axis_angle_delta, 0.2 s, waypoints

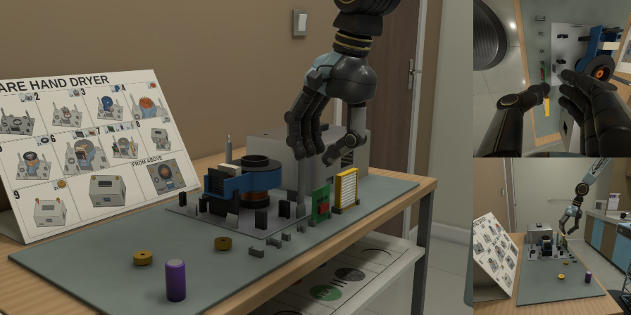R 555 -54 143, 26 2 -97, 96 9 26, 17, tips 0 -16 176, 30 24 178, 0 24 178, -30 25 178. Camera 14 625 339, 73 -64 -24, -66 -75 -1

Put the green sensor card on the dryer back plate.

position: -0.2 -0.2 -0.5; rotation: 0.10 -0.14 0.98 1.6; gripper: 1.7; thumb: 0.0 0.0 0.0; index: 0.0 -0.1 0.0; middle: 0.0 0.0 0.0; ring: 0.0 0.0 0.0
